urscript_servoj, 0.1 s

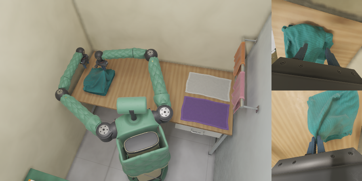R joints 104 12 -100 82 -76 84 -79, 825 139 1092, 0 0 -100, 54 84 0, 6. L joints 94 37 -92 69 92 -91 -91, 981 313 1053, 0 0 -100, 84 -54 0, 60. Torso joints 673. Base. Camera -567 40 2698, 54 -7 -84, -28 -96 -10
servoj([1.8157, 0.2009, -1.7512, 1.4287, -1.3215, 1.4719, -1.3737]) # right
rq_move(240) # right
servoj([1.6431, 0.6497, -1.5989, 1.2020, 1.6139, -1.5963, -1.5866]) # left
rq_move(117) # left
set_torso([0.673])
set_base([0.000, 0.000, 0.0000])

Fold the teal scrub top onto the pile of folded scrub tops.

servoj([1.8159, 0.2007, -1.7510, 1.4282, -1.3206, 1.4729, -1.3742]) # right
